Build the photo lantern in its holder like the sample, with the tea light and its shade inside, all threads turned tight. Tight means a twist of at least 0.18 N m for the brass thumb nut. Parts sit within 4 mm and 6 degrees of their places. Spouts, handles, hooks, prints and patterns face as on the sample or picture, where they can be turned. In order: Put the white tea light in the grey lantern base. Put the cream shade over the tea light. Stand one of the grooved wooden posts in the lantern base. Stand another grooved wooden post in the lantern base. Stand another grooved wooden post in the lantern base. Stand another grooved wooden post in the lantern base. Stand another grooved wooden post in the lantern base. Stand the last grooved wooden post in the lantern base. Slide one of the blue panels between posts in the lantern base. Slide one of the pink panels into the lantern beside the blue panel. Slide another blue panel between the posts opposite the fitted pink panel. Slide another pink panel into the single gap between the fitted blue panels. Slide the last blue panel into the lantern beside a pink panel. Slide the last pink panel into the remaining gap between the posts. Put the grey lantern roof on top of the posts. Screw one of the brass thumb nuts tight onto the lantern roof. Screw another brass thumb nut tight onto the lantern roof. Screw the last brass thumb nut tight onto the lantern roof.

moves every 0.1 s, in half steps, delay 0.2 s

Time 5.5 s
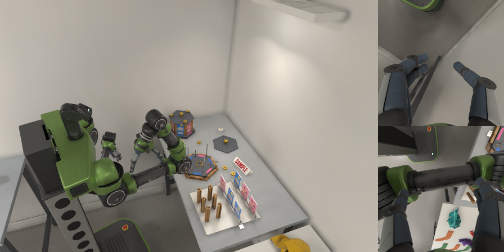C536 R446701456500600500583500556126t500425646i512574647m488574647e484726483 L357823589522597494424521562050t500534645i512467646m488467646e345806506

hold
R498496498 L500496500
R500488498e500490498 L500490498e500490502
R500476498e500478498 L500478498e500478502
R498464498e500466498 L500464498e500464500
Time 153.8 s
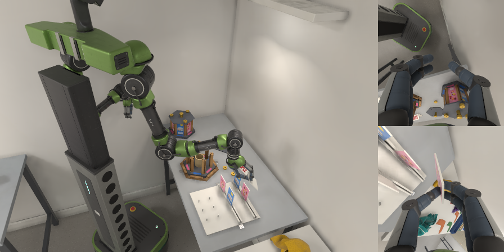C536 R570728465565572475571431484000t500493645i512508646m488508647e462701484 L393733604500600500510500599029t500524645i512477647m488477647e331698528

R417488628530554493500
R417486626532556499500
R419486626535560505500
R420486623535564511500
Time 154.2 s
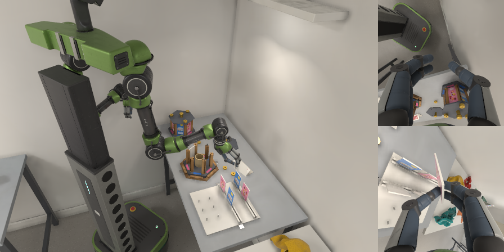C536 R556726487561572467556432453000t500493645i512508646m488508647e450703486 L393733604500600500511500599029t500524645i512477647m488477647e331698528

R422486623538568517500
R424486621536568523500t500519490
R428486617537568529500
R430486615535568535500
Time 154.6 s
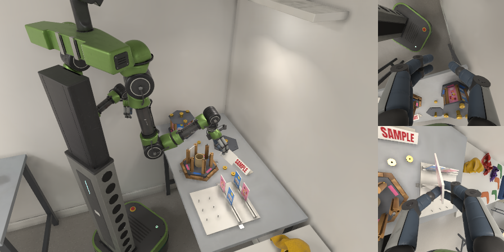C536 R542724508542583463536448423000t500493645i512508646m488508647e451703488 L393733604500600500511500599029t500524645i512477647m488477647e331698528

R430486613534566541500
R432486612532564545500
R432488612530560548500
R437492602528552550500
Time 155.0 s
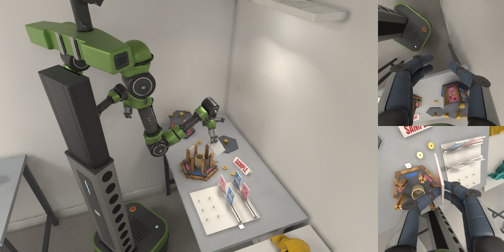C536 R529722528510595470509470405000t500493645i512508646m488508647e457702493 L393733604500600500511500599029t500524645i512477647m488477647e331698528

R445500587527542552500
R461510562524528548500
R479522538519516538500
R489528517514508525500
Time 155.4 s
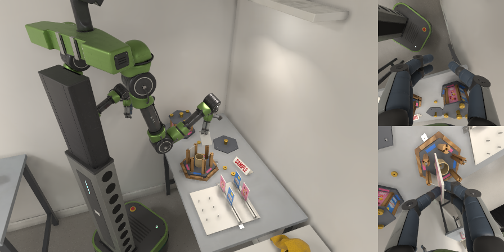C536 R517721545476596488487484402000t500493645i512508646m488508647e461700496 L393733604500600500511500599029t500524645i512477647m488477647e331698528

R497524506
R498514500
hold
hold
